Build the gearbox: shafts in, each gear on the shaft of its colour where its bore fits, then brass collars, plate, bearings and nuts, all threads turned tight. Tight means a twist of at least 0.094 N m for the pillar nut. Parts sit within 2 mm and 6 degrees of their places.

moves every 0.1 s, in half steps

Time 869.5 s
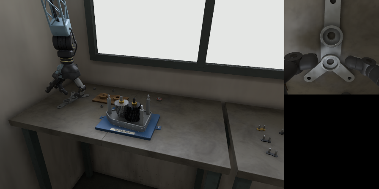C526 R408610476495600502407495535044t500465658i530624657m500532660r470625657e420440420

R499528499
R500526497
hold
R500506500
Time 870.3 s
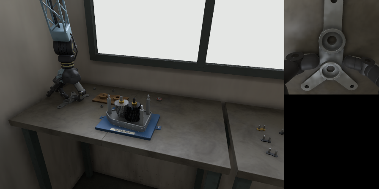C526 R408615476496600502407495535037t500469657i530624657m500529660r470625657e420444420

Rm500495500
Rt500498500m500495500
Rt500498500m500499500
Rt500500499i500498501m500497499r500499501
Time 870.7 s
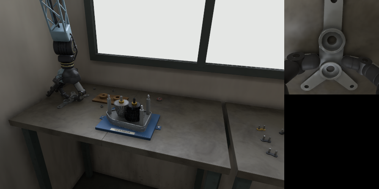C526 R408615476496600502407495535034t500469657i530624657m500527660r470625657e420444420

Rt500502499i500494505m500497498r500495504
Ri500493506r500493506
R500498497t500504500i500492506m500496499r500493506
R500496497t500503500i500492506r500492506
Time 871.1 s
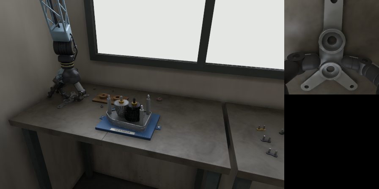C526 R408615476496600502407495535032t500470657i530616664m500526659r470618663e420444420

Ri500492506
R500498500t500503500i500492505m500496499r500496503
R500496500r500496503
Rm500495498r500495503
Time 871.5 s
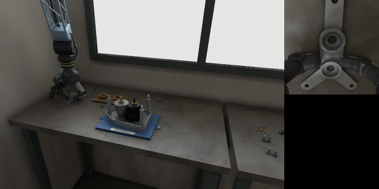C526 R408615476495600502407495535032t500471658i530609669m500526660r470613667e420444420

R501496499t500504499i500496502m500494498r500496502
R501494499t500505498i500494504m500493497r500496502
R500490500i500493504r500493504
R500490500i500493504r500492505
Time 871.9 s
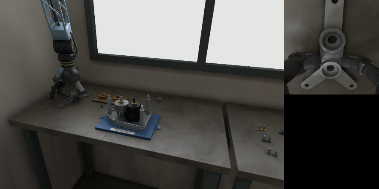C526 R408613476495600502407495535031t500471658i530602672m500526660r470605671e420443420

Ri500493504r500492505
Ri500494503r500493503
hold
hold
R506486497t500506497i500499500m500491496
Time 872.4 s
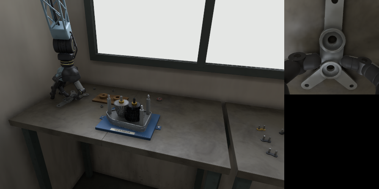C526 R408613476495600502407495535031t500471658i530597675m500526660r470597675e420442420

R511474494t500509496i500503499m500487494r500502499
R525466488500508500500i500505498m500486494r500504498
R539468476500518500500t500510496i500505497m500485494r500505498
R561462466500532500500i500503498m500484493
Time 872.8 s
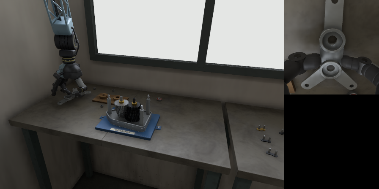C526 R413607474495600503409495541031t500471658i530601674m500526660r470600673e423435420

R576458456499546499500t500511495m500483492
R587452449499554499500
R590452446500554500500t500512494i500499501m500482491r500499501
R591452448500554500500
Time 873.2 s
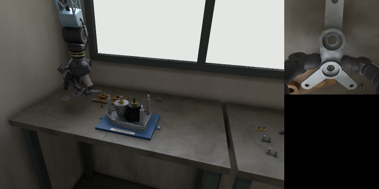C526 R429599464497600504428495569031t500471658i530602673m500526660r470602673e432422418

R592454446499554501500t500513494i500497502m500480490r500497501
R590454446497554500500
R590454446499554499500t500514493i500496501m500479489r500497501
R588452448499554499500i500497501m500478489r500497501
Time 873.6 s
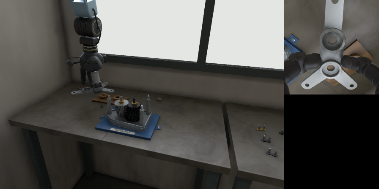C526 R445590455498600505455494589031t500471658i530600674m500526660r470599674e443410415

R591454448500554500500i500497501r500497502
R592460446500552500500
R594466445497552500500e556464478
R594478445497552500500t500515493i500498501r500498501e557474479
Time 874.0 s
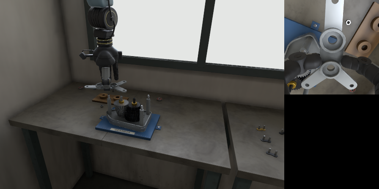C526 R466581443500600506496494600031t500471658i530596675m500525661r470596676e456400410

R591488448500552500500e564486480
R576500456500542500500
R555506469499530499500
R526506483499516499500
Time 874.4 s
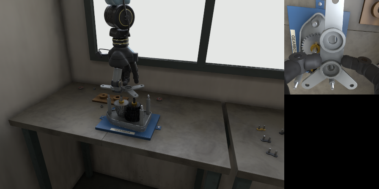C526 R482580434501600505526495596031t500471659i530595676m500526661r470595676e468399407

R508502494
hold
hold
hold
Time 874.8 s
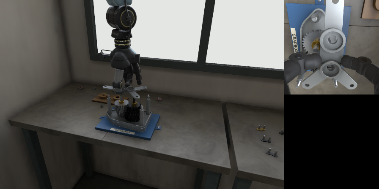C526 R483581433502600505529495596031t500471659i530595676m500526661r470595676e468399407

R505502488
R512504475499500501500
R518506465
R518506465499498501500
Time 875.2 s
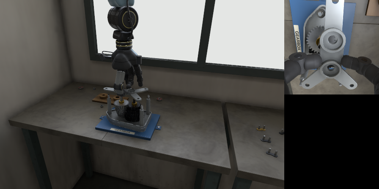C526 R485582429501600504529495596031t500472659i530595676m500526661r470595676e473399406

R514506467
R512504473
R509502484
R505502494499500501500
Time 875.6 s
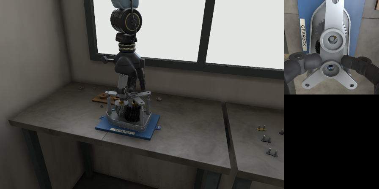C526 R488583424501600504528496596031t500472659i530595676m500526661r470595676e479399404

R500504500
R500506500
R500508500
R500512500
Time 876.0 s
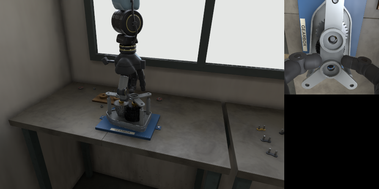C526 R488584424500600503528497596031t500472659i530595676m500526661r470595676e479401404

R500516500
R500518500
R500516500
R499514499
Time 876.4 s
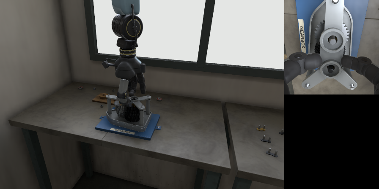C526 R488588424500600503528497596031t500472659i530595676m500526661r470595676e480404405

hold
R501502499
R501502499
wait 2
Rt500507496m500488495
Rt500500499m500499500
Rt500499500m500501500
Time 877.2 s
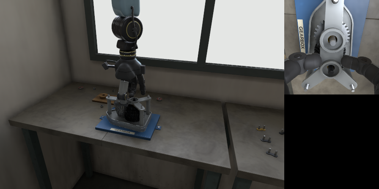C526 R488589424501600503528497596031t500471658i530595676m500526661r470595676e480405405

Rt500499500
Rt500499500m500502500
Rt500498500m500502500
Rt500494500i500502499m500506500r500502499
Rt500492500i500515492m500508500r500515492
Rt500494500i500517491m500506500r500517491
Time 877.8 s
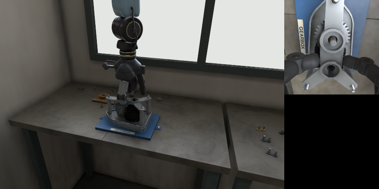C526 R488589424500600503528497596041t500467658i530598675m500531661r470598675e481405405

Ri500517490r500516490
Rt500499500i500515489m500501499r500514490
Ri500513490r500512491
R500484500501496499500t500502500i500511491m500497499r500511491
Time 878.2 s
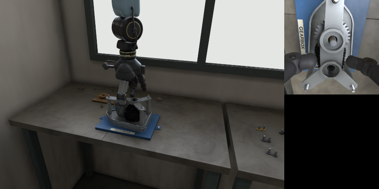C526 R488589424500600503528497596047t500464658i530618662m500534660r470618662e481405405

R500458500500490497500t500504500i500506495m500495500
R485440516500474497500
R460444544500454497500
R438468571501440496500t500503499m500499499
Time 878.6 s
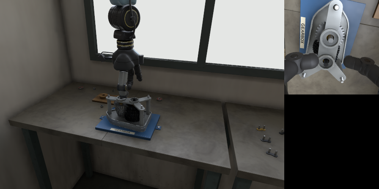C526 R485579427501600504511496599040t500467658i530624657m500530660r470620661e473397404

R427494583501436496500t500502500m500499500r500505496
R425514585503436497500t500501500m500500501
R426522584503436497500m500500501
R429528584506438497500
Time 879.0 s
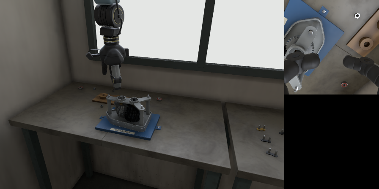C526 R472580442502600506471495596038t500468658i530624657m500529660r470624658e458400410

R427530585506438497500
R427532585504436498500
R427532585506436500500
R429532581506438500500e474552520
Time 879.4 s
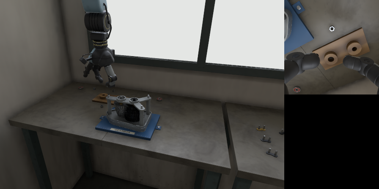C526 R455587462500600509428494569038t500468658i530624657m500529661r470625657e450409414

R427532583507438501500
R426532584507436501500
R429534584507436501500
R432532584506436503500
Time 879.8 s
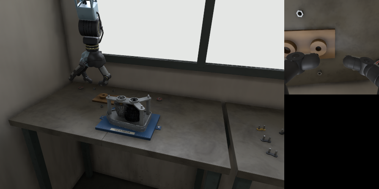C526 R440593479495599511405492530038t500468658i530624657m500529661r470625657e447422418

R429532584506438503500
R429532584507438504500
R426532584507436504500e503592508
R431530581504438504500e499604507
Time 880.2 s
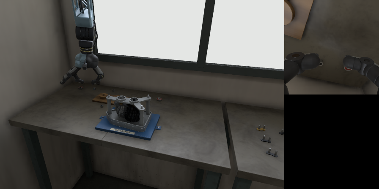C526 R425600496488599511402490485038t500468658i530624657m500529661r470625657e448439420

R433528577504444504500
R442528569504450504500
R452522559504458504500
R464516543504468504500
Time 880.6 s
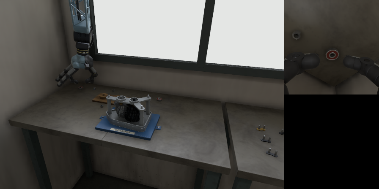C526 R413605510483598507414488450038t500468658i530624657m500529661r470625657e444461420

R480508522503484503500
R493504507
hold
hold
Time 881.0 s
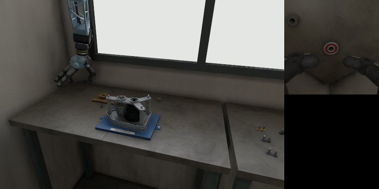C526 R410607513482598506418488444038t500468658i530624657m500529661r470625657e443468419

R500498500
hold
hold
R501498499
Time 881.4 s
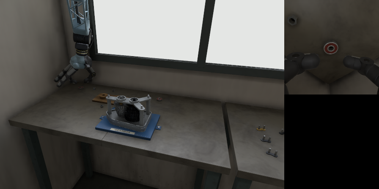C526 R410606513482598507418488444038t500468658i530624657m500529661r470625657e443467419

hold
hold
R500498500
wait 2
R498510496
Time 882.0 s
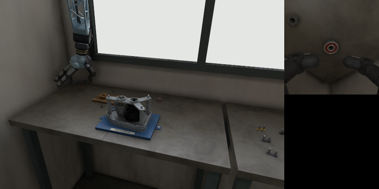C526 R410606513482598507418488444038t500468658i530624657m500529661r470625657e443467419

R497526494
R495538493
R497536497
R499526499
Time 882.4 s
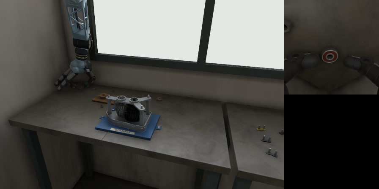C526 R409613512481598506418488444038t500468658i530624657m500529661r470625657e441473418

hold
hold
Rm500499500
Rt500504500m500496500
Rt500505500m500494500
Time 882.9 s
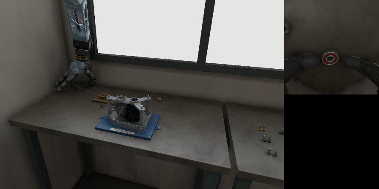C526 R409614512482598507418488444037t500469658i530624657m500528661r470625657e441475418

hold
R501500499t500504500m500494500
Rt500503500m500494500
Rt500503500m500494500
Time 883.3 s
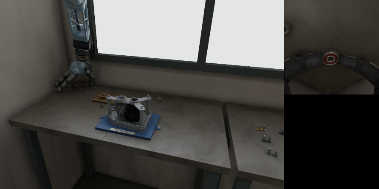C526 R410614512482598507418488444026t500473658i530624657m500522661r470625657e441475418

Rt500503500m500494500
Rt500500499m500498499r500499500
Rt500502498i500497503m500495497r500497503
Ri500494505r500493506
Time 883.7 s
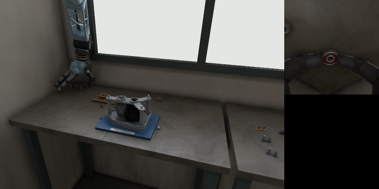C526 R410614512482598507418488444022t500474658i530624657m500519660r470624657e441475418

Rt500504498i500493506m500494497r500493506
R500500500i500492506r500493506
Rt500505498i500492506m500493497r500493505
Ri500492506m500492497r500493505
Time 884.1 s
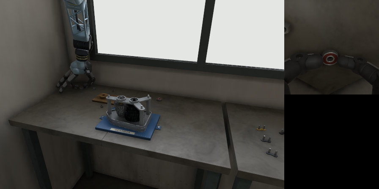C526 R410614512482598507418488444022t500474658i530617663m500519660r470617663e441475418

Rt500506498i500492505
Ri500492505m500491496r500492505
Ri500492505r500492505
R503492497i500492505r500492505
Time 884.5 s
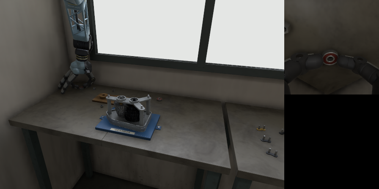C526 R410614512482598507418488444021t500474658i530607670m500519660r470609669e441475418

R507480493i500492505r500492504
R515470484500506500500
R524468471500518500500i500496502m500490495r500495502
R535470456500532500500r500495502
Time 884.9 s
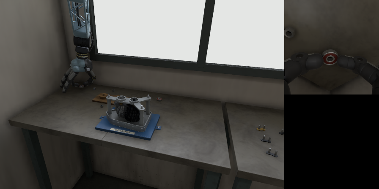C526 R412609509482598508415488449021t500474658i530599675m500519660r470599674e445464420

R546470444500544500500
R551468435500552497500t500507497i500498500r500496502
R558464425500560497500
R563460419500566497500i500498501
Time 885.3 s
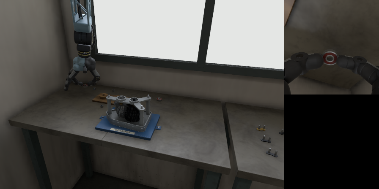C526 R422603497487598515402490482021t500474658i530596676m500518660r470595676e448442420

R567458415497568497500
R567458415497570497500
R568458416497570497500
R566460416497570497500
